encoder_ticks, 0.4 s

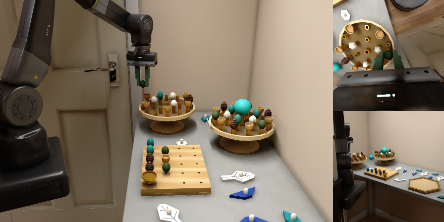R joints -31 33 86 0 61 -23, 510 194 195, 0 0 -100, -81 59 0, 24. Torso joints 469. Base. Camera 149 -915 559, 35 85 -39, 92 -39 -1
1697,2425,3023,2050,2744,1785,24,469,0,0,2048

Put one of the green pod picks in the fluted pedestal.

1698,2442,3037,2050,2713,1784,20,469,0,0,2048
